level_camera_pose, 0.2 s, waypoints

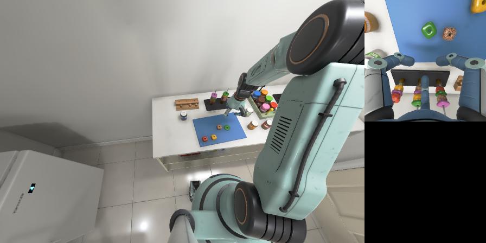R 296 635 418, 0 100 0, -94 0 35, 48, tips 0 -32 132, 28 16 133, -28 16 132. Base. Camera 731, 0 87 49, 100 0 0
R574659355500600500406500535048t500500500i500500500m500500500 B500500500

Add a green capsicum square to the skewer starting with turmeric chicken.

R574666347500600499406500534048
